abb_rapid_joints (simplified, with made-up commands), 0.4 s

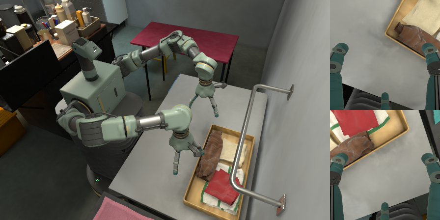R joints 127 21 -124 75 -85 97 -19, 578 -163 980, 7 0 -100, -86 -50 -6, 142, tips 0 -82 147, 71 41 147, -71 41 147. L joints 119 23 -108 75 -101 108 -17, 577 148 980, 7 0 -100, 87 -50 6, 142, tips 0 82 147, 71 -41 147, -71 -41 147. Torso joints 208. Base. Camera 735 -611 1769, -31 61 -73, 91 41 -4
T_ROB_R: MoveAbsJ [126.8,21.3,-123.7,74.5,-84.6,97.1,-18.6], v10, fine, tool0;
T_ROB_R: g_MoveTo 142.1;
T_ROB_R: Set_thumb [0.0,-82.3,146.6];
T_ROB_R: Set_index [70.9,40.9,146.6];
T_ROB_R: Set_middle [-70.7,40.7,146.5];
T_ROB_L: MoveAbsJ [119.3,23.2,-108.0,74.6,-100.8,108.4,-17.0], v10, fine, tool0;
T_ROB_L: g_MoveTo 142.1;
T_ROB_L: Set_thumb [0.0,82.4,147.1];
T_ROB_L: Set_index [71.2,-41.1,147.0];
T_ROB_L: Set_middle [-71.1,-41.0,146.9];
Set_torso [208.0];
Set_base [0.0,0.0,0.0];

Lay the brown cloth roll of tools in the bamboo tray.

T_ROB_R: MoveAbsJ [132.8,29.3,-122.5,92.6,-84.4,96.9,-9.7], v200, fine, tool0;
T_ROB_R: Set_thumb [0.0,-82.2,146.7];
T_ROB_R: Set_index [70.6,40.9,146.8];
T_ROB_R: Set_middle [-70.6,40.7,146.6];
T_ROB_L: MoveAbsJ [123.1,31.7,-106.0,92.6,-99.5,110.2,-8.2], v200, fine, tool0;
T_ROB_L: Set_thumb [0.0,82.3,147.2];
T_ROB_L: Set_index [71.1,-41.1,147.0];
T_ROB_L: Set_middle [-71.0,-41.0,146.9];
Set_base [0.0,0.1,0.0];
